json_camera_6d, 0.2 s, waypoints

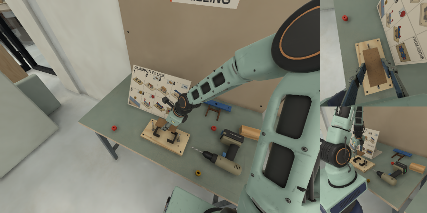R 36 96 748, -27 42 87, 44 -75 50, 55. Base. Head 26 49. Camera 772, 0 -66 -75
{"arm": {"position": [0.036, 0.096, 0.748], "rotation": [-0.856, -0.517, -0.016, 0.441, -0.746, 0.499], "gripper": 0.055}, "base": [0.000, 0.000, 0.000], "head": [0.449, 0.849]}

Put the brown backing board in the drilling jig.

{"arm": {"position": [0.035, 0.107, 0.760], "rotation": [-0.849, -0.527, -0.017, 0.450, -0.740, 0.500], "gripper": 0.043}, "base": [0.000, 0.000, 0.000], "head": [0.449, 0.849]}
